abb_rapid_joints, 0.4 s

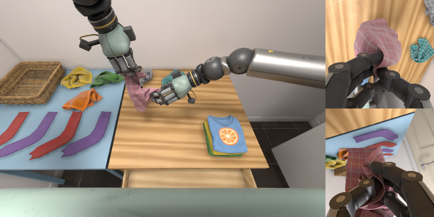R joints 93 48 -102 114 -26 24 -4, 471 26 1039, -10 85 -52, -98 2 21, 0, tips 0 -6 146, 23 -4 145, 0 10 148, -23 -5 145. L joints 141 35 -115 115 -62 32 -5, 492 101 1162, 16 -20 -97, 99 2 16, 0, tips 0 4 144, 23 -4 145, 0 -14 148, -23 3 145. Torso joints 730. Base. Head 0 54. Camera 128 0 1446, 58 0 -82, 0 -100 0
T_ROB_R: MoveAbsJ [93.3,47.7,-101.7,114.4,-26.3,24.3,-4.0], vmax, fine, tool0;
T_ROB_R: g_MoveTo 0.0;
T_ROB_R: Set_thumb [0.0,-5.6,145.5];
T_ROB_R: Set_index [23.0,-3.9,145.0];
T_ROB_R: Set_middle [0.0,10.1,148.4];
T_ROB_R: Set_ring [-23.0,-4.6,144.8];
T_ROB_L: MoveAbsJ [140.7,34.6,-115.1,115.1,-62.2,32.0,-5.2], vmax, fine, tool0;
T_ROB_L: g_MoveTo 0.4;
T_ROB_L: Set_thumb [0.0,4.3,144.5];
T_ROB_L: Set_index [23.0,-4.0,144.9];
T_ROB_L: Set_middle [0.0,-13.8,147.6];
T_ROB_L: Set_ring [-23.0,3.3,144.7];
Set_torso [729.9];
Set_base [0.0,0.0,0.0];
Set_head [0.1,54.4];

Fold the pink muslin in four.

T_ROB_R: MoveAbsJ [103.7,44.6,-101.0,114.3,-38.0,25.8,-1.8], vmax, fine, tool0;
T_ROB_R: Set_thumb [0.0,4.4,140.9];
T_ROB_R: Set_index [23.0,-4.1,144.9];
T_ROB_R: Set_middle [0.0,0.4,145.0];
T_ROB_R: Set_ring [-23.0,-4.1,144.8];
T_ROB_L: MoveAbsJ [138.4,42.5,-116.1,117.1,-59.3,31.3,-8.9], vmax, fine, tool0;
T_ROB_L: g_MoveTo 0.0;
T_ROB_L: Set_thumb [0.0,-2.7,141.1];
T_ROB_L: Set_index [23.0,-3.6,144.8];
T_ROB_L: Set_middle [0.0,-6.0,145.1];
T_ROB_L: Set_ring [-23.0,3.5,144.6];
Set_base [-0.1,0.0,0.0];
